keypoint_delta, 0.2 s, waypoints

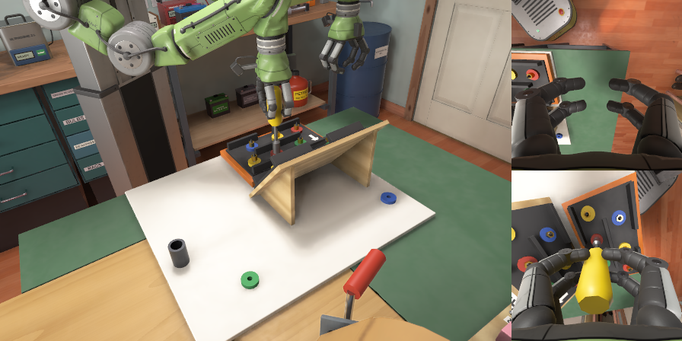R 17 382 749, 0 100 -2, -24 2 97, 14, tips 19 -16 130, 18 14 131, -18 15 130, -18 -16 131. L 221 372 970, 0 100 0, 86 0 51, 30, tips 18 23 131, 18 -23 131, -18 -22 130, -18 23 131. Base. Camera 529, -4 59 81, 100 7 0

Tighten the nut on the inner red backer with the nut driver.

R502501499485499514510499488t500506497i502489494m502489494r502513492 L500500500503500502496500498t500500500i500500501m500499501r500500501 B500500500
